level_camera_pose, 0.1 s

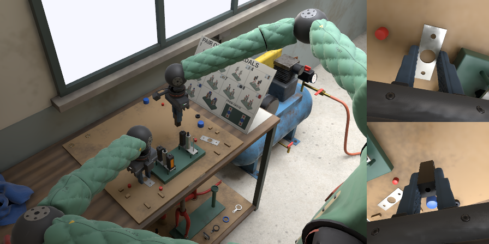R -34 945 1092, 0 100 0, -55 0 83, 19. L -157 1026 840, 0 100 0, 66 0 76, 27. Camera 1050, -1 66 75, 100 1 0
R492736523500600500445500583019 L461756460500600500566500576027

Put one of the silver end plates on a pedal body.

R495729516501600500472500596000 L461757460500600500566500576000
